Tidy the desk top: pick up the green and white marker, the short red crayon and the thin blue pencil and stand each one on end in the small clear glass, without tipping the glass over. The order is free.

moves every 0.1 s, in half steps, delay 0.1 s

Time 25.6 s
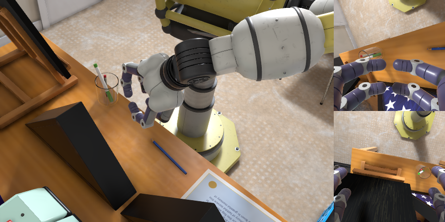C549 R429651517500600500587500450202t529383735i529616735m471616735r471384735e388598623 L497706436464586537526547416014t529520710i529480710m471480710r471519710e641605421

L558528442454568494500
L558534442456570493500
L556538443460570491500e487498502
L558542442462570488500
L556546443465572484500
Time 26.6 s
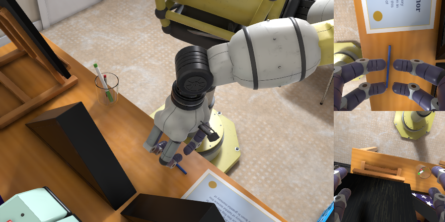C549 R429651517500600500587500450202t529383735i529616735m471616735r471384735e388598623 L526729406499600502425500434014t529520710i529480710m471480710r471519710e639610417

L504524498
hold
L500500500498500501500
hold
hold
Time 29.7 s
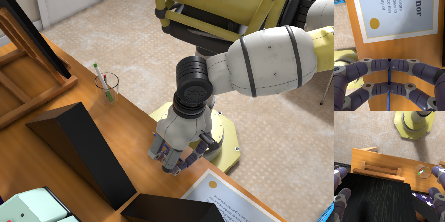C549 R429651517500600500587500450202t529383735i529616735m471616735r471384735e388598623 L528733406499600500425499434000t529512710i529488710m471488710r471512710e640611417

hold
L500500500
L499490503500502500500
L496472504501504502500
L486452516504518507500
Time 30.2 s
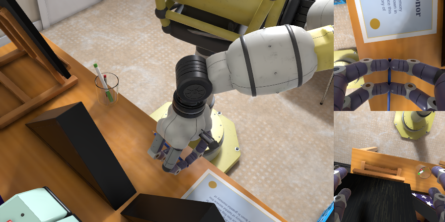C549 R429651517500600500587500450202t529383735i529616735m471616735r471384735e388598623 L528732406500600500424500435000t529512710i529488710m471488710r471512710e640611417

L475436530507538519500
L463432546507556528500e556522487
L452432556506568535500e556534483
L440432568505574540500e551546477
L439438571501572542500
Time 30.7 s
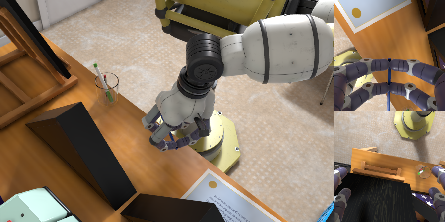C549 R429651517500600500587500450202t529383735i529616735m471616735r471384735e388598623 L518715417480598508405483474000t529512710i529488710m471488710r471512710e652616414

L438444572497570547500
L434448574493568548500
L437454574489566550500e526566471
L433454576487566554500e520572470
L435458575481562556500e516576470
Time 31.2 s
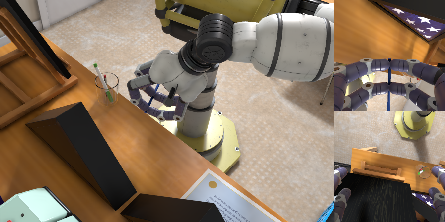C549 R429651517500600500587500450202t529383735i529616735m471616735r471384735e388598623 L500700437453586522422449536000t529512710i529488710m471488710r471512710e657630407

L435460575478558558500e507582470
L435464575474556560500e503582471
L436466573472552561500
L439470571469548563500
L439474571465544564500
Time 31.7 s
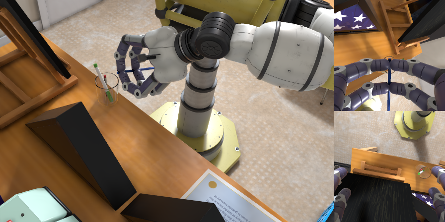C549 R429651517500600500587500450202t529383735i529616735m471616735r471384735e388598623 L482689457430564533482440578000t529512710i529488710m471488710r471512710e654648401

L440478568463540565500e482590478
L445482564462534566500e478588482
L454488555462530566500e479588486
L464494545463524561500
L477500530471516548500
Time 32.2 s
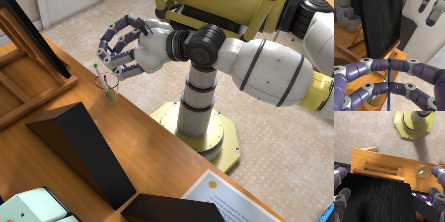C549 R429651517500600500587500450202t529383735i529616735m471616735r471384735e388598623 L467683474415534541535479591000t529512710i529488710m471488710r471512710e647667397

L488506517480510535500
L496506506488506521500
hold
hold
L498500501503500501500
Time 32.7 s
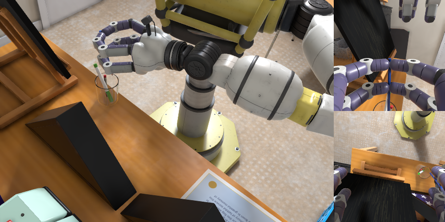C549 R429651517500600500587500450202t529383735i529616735m471616735r471384735e388598623 L464683477412521543544500590000t529512710i529488710m471488710r471512710e647675396

hold
hold
hold
L500514500
L500528500
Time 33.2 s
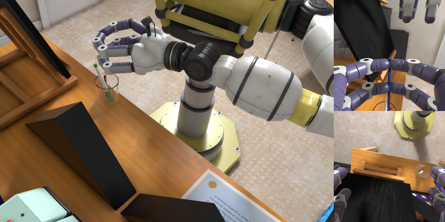C549 R429651517500600500587500450202t529383735i529616735m471616735r471384735e388598623 L464683477412521543544500590000t529512710i529488710m471488710r471512710e647676396

L500546500
L501556497e504524500
L502564499
L500568500
L500564500
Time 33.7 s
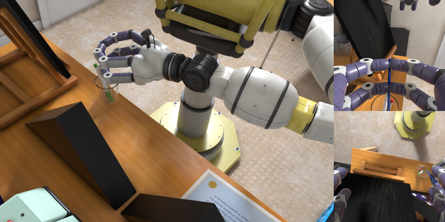C549 R429651517500600500587500450202t529383735i529616735m471616735r471384735e388598623 L464697477412521543544500590000t529512710i529488710m471488710r471512710e647684396

L500552500
L500538500
L500526500t500499500i500502499m500502499r500497498
Li500501500m500501500r500499500
Lt500501500i500499500m500499500r500501500
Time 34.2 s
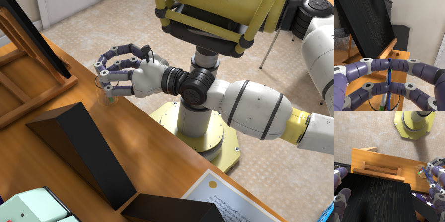C549 R429651517500600500587500450202t529383735i529616735m471616735r471384735e388598623 L464708477412520543544500590000t529512710i529488710m471488710r471512710e648691396

L500500500t500504500i500497500m500497500r500503500
Lt500506500i500494500m500494500r500506500e499492498
Lt500506500i500493500m500494500r500507500
hold
hold
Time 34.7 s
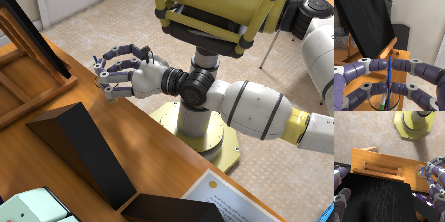C549 R429651517500600500587500450202t529383735i529616735m471616735r471384735e388598623 L464708477412521543544500590011t529519710i529482710m471482710r471518710e647690396

hold
hold
L511490495499500498500t500506500i500495500m500494500r500505500
L525478487497500495500t500516501i500484500m500483500r500516500
L539462480496500491500t500515501
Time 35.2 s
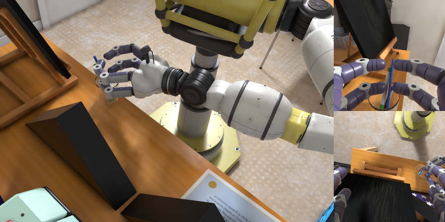C549 R429651517500600500587500450202t529383735i529616735m471616735r471384735e388598623 L466706476412521543544500590019t529523710i529478710m471478710r471522710e650686396

L548452476494500487500
L556440474493500486500
L559434475492502484500e551450508
L553440476494502487500e543458510
L546446477495502489500
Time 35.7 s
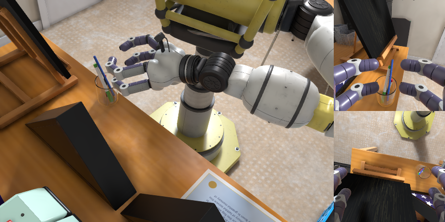C549 R429651517500600500587500450202t529383735i529616735m471616735r471384735e388598623 L480693469415533541543500590046t529536711i529465710m471464710r471536710e664673398

L537460484
L525470487498502496500
L511488495
hold
L498500501
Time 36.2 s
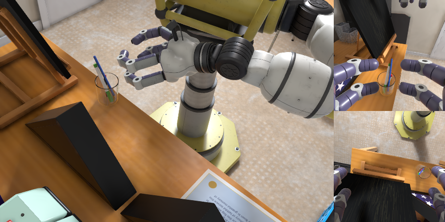C549 R429651517500600500587500450202t529383735i529616735m471616735r471384735e388598623 L487685466417538540543500590046t529536711i529464710m471464710r471536710e669671399

hold
hold
hold
hold
hold
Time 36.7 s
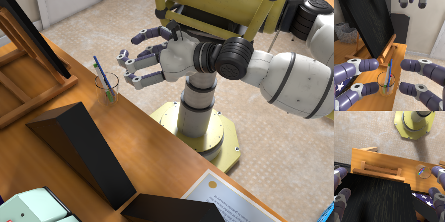C549 R429651517500600500587500450202t529383735i529616735m471616735r471384735e388598623 L487685466417538541544500590046t529536711i529464710m471464710r471536710e669671399

hold
hold
hold
hold
hold
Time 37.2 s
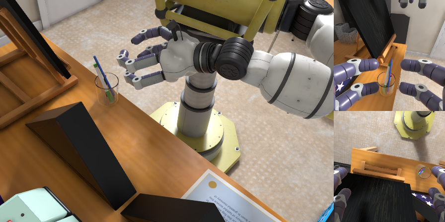C549 R429651517500600500587500450202t529383735i529616735m471616735r471384735e388598623 L487685466417537541544500590046t529536711i529464710m471464710r471536710e669671399

done
